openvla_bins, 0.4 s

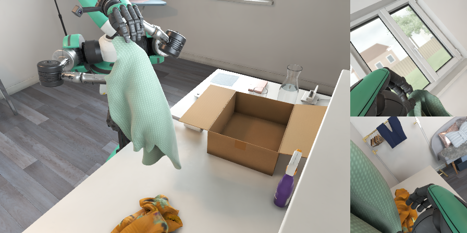R -180 20 905, 49 75 -45, -87 34 -36, 53, tips 15 13 125, 21 81 125, 4 81 125, -12 82 122, -28 84 109. L -130 -214 689, 39 92 -8, -30 21 93, 0, tips 17 -44 122, 22 -59 126, 4 -53 123, -13 -51 122, -28 -53 109. Camera 852, -5 -79 -60

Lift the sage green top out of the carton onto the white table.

126 134 122 128 128 128 152 128 126 128 128 130 128 128 130 128 128 129 128 128 130 128 128 128 128 128 128 128 0 128 128 128 128 128 128 128 128 128 128 128 128 128 128 128
